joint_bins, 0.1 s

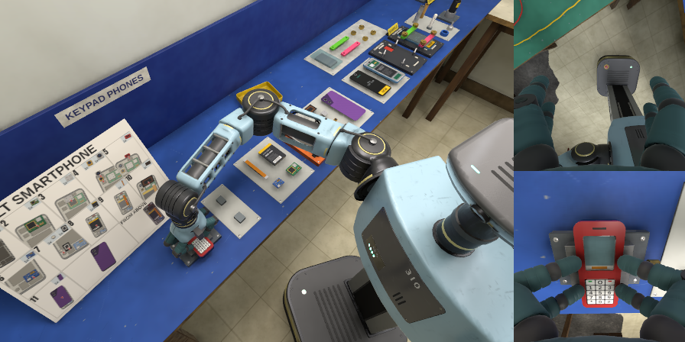R joints 92 52 -93 96 -89 89 14, 501 -245 832, 0 0 -100, -87 -50 1, 34, tips 19 -25 109, 19 25 110, -19 25 110, -19 -24 109. L joints 157 44 -118 101 -42 105 -39, 363 194 1124, 0 0 -100, 0 -100 0, 112, tips 19 66 131, 19 -66 131, -19 -66 131, -19 66 131. Torso joints 566. Base. Camera 434 82 1600, -17 -53 -83, -96 28 2

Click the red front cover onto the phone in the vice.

128 128 128 128 128 128 128 89 128 125 130 128 131 130 128 131 130 128 125 130 128 128 128 128 128 128 128 255 128 128 128 128 128 128 128 128 128 128 128 128 128 128 128 128
